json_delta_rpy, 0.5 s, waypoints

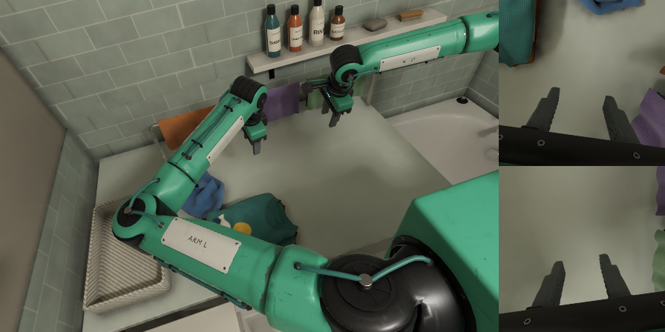R 634 -5 226, 24 2 -97, 97 -1 24, 44. L 628 252 222, 22 1 -98, 97 12 22, 56. Base. Camera 4 368 820, 66 -10 -74, -29 -95 -13

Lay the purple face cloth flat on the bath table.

{"right": {"position": {"x": 90.9, "y": 14.7, "z": 49.3}, "rotation": {"roll": 2.0, "pitch": -7.3, "yaw": -0.5}}, "left": {"position": {"x": 92.7, "y": -15.8, "z": 53.3}, "rotation": {"roll": -1.6, "pitch": -7.9, "yaw": -5.7}, "grip": 0.38}, "base": {"forward": 0.1, "left": -0.1, "turn_left": 0.0}}
